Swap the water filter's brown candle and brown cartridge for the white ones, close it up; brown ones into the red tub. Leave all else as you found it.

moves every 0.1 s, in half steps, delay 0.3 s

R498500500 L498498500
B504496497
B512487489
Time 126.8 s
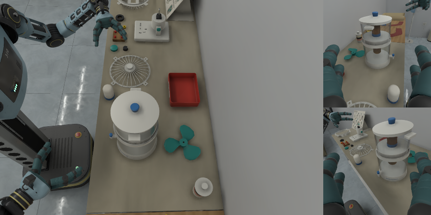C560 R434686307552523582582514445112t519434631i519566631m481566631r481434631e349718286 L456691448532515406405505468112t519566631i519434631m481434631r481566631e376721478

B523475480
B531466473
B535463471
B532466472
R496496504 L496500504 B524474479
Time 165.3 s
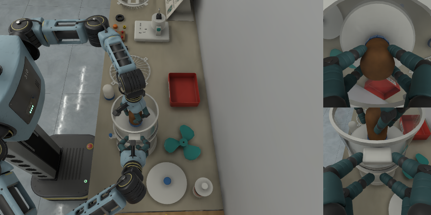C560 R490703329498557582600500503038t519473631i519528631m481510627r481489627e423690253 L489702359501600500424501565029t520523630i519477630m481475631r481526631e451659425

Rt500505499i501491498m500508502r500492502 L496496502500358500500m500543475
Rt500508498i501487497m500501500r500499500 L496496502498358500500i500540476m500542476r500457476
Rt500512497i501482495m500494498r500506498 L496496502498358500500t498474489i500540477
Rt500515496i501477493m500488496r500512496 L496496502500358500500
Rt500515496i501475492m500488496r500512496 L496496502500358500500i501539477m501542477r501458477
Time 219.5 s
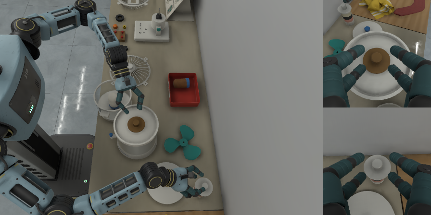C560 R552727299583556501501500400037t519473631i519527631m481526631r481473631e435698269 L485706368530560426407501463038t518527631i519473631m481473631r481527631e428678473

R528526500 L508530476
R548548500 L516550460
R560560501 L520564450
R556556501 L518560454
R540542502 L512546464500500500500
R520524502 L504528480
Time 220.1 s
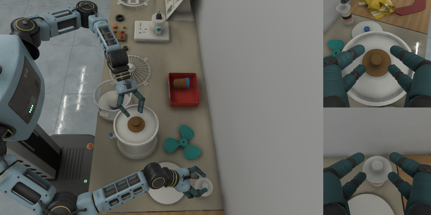C560 R556730299583556500501500400037t519473631i519527631m481526631r481473631e438698273 L487710365530560426407500463038t518527631i519473631m481473631r481527631e430680471

R506510502t500505500i500494500m500495500r500506500 Lt500495500i500506500m500506500r500494500
R500506500t500511500i500488500m500489500r500512500 Lt500489500i500512500m500512500r500488500
Rt500507500i500494500m500494500r500506500 L498502500t500489500
R498502500t500504499i500494499m500494499r500506499 L498504500t500498500i500505499m500504499r500496499
R498502500t500504498i500492497m500491497r500510497 Lt500498499i500507497m500507497r500492497
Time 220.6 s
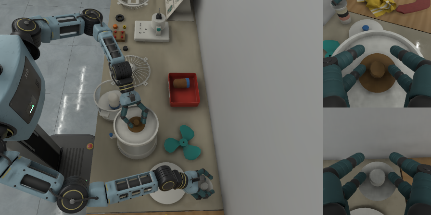C560 R564739299583556500501500400036t519474631i519526631m481526631r481474631e443696284 L490719358529560426407500463036t518527631i519474631m481474631r481526631e434685465

Rt500504498i500491497m500490497r500511496 Lt500497498i500508496m500510496r500489496
Rt500506499i500491497m500488497r500513496 Lr500489496
hold
Rt500502500
hold
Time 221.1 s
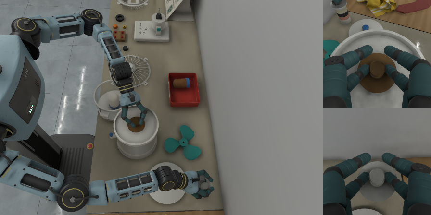C560 R564739299583556500500500400013t519484629i519513629m481519630r481480631e444696285 L490720358530560426407500463014t518517630i519487629m481481631r481520631e434685465

Rm500489496
hold
hold
hold
hold
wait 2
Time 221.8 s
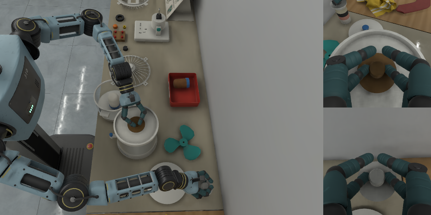C560 R564739299583556500500500400005t519487629i519508627m481519631r481480631e444696285 L490720358530560426407500463007t518515629i519491627m481481631r481519631e434685465

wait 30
R496490500 L498484500
R496476500 L498462500
R494448502 L498426500
R488420506500498500500 L498394500e512452502
R478396514500494500500 L496368500
R466384520500488500500 L496356502
R456378528500480500500 L500362506500498500500
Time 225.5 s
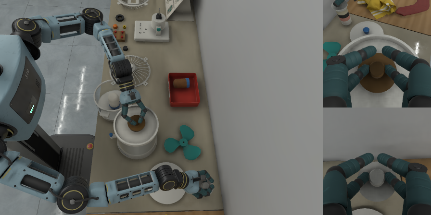C560 R564736299583556500500500400005t519487629i519508627m481519631r481480631e444696283 L490713358530560426407500463007t518515629i519491627m481481631r481519631e434683465

R450378531500472500500 L508376514500494500500
R446380535500462500500 L528406534500486500500
R442382539500456500500 L547436556500478500500
R440386543500450500500 L569472581500468500500
R436386545502448500500 L583502597500458500500
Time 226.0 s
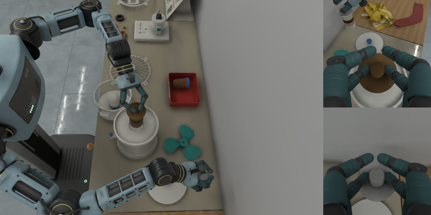C560 R557713303582556509511500401005t519487629i519508627m481519631r481480631e441691273 L491687359531560426408500461007t518515629i519491627m481481631r481519631e437672465

R434390547502448500500 L589524605500454498500
R429392551502448500500 L589538607500450498500
R425398553500450500500 L587546605500450498500
R423402557500450500500 L587552605500448500500
R419412561500452500500 L587554605500448500500
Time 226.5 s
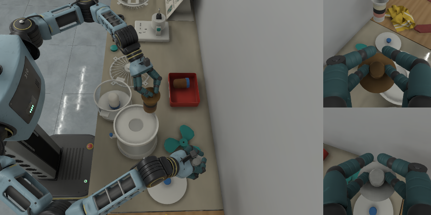C560 R546691312575556535543500410005t519487629i519508627m481519631r481480631e437684264 L506684376548560436420500440007t518515629i519491627m481481631r481519631e434669469

R413422567502452500500 L587556605500448500500
R407438573502454500500 L585562603502448498500e504514494
R403456577502456500500 L583566601502448498500e510514488
R401482581500458500500 L577576595502448498500
R401504583500458500500 L573586589502452498500
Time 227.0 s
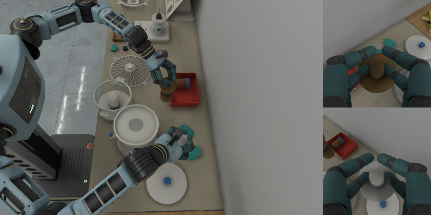C560 R530674325560556557569500428005t519487629i519508627m481519631r481480631e437679261 L525695397566560456445499416007t518515629i519491627m481481631r481519631e431672471

R405526583500458500500 L561604577502460498500
R409542581502458500500 L547618560500470498500
R413556579502460502500 L528632538500482500500
R415564577502462502500 L512634520500490500500
R419564573502464502500 L502616506
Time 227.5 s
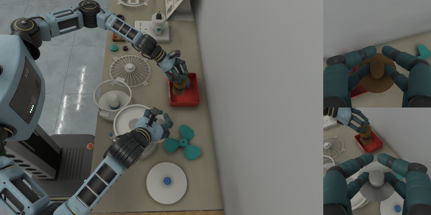C560 R511673341542556571587499450005t519487629i519508627m481519631r481480631e436680261 L541712415577560479474500403007t518515629i519491627m481481631r481519631e433676468

R423560569500468500500 L496592500
R435544557500476500500 L494562498
R448526543500484500500 L494538498
R466510526 L496520500
L496508498i500499500
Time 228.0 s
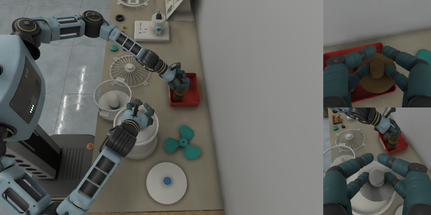C560 R495686357523556580596500473005t519487629i519508627m481519631r481480631e435687262 L544735419578560484480499402007t518515629i519491627m481481631r481519631e434686464

Lt500503501i500495501m500505498r500494498
Lt500508502i500488503m500498500r500502500
Lt500512502i500483503m500493500r500507500
Li500486503m500492501r500508501
Lr500507500
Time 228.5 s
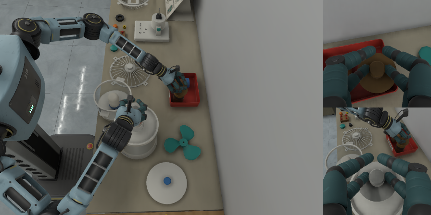C560 R490688361519556581597500478005t519487629i519508627m481519631r481480631e435690263 L544738419578560484480500402011t518516629i519489628m481480630r481520631e434688462

Lm500497500r500503500
Lm500499500
hold
hold
L488484502
